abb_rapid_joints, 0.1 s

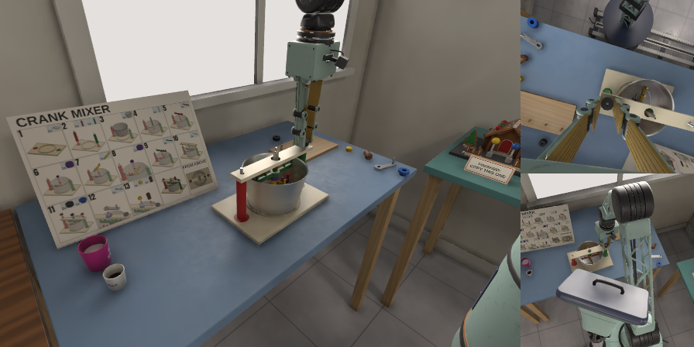R joints -17 30 124 0 26 171, 610 182 177, 0 0 -100, -45 89 0, 31. Torso joints 150. Base. Camera -10 607 488, 78 -37 -51, -41 -91 3
MoveAbsJ [-17.5,29.9,124.3,-0.1,25.6,170.6], vmax, fine, tool0;
g_MoveTo 30.6;
Set_torso [150.5];
Set_base [0.0,0.0,0.0];

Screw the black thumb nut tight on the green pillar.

MoveAbsJ [-17.5,29.9,124.3,-0.1,25.6,170.1], vmax, fine, tool0;
g_MoveTo 40.9;
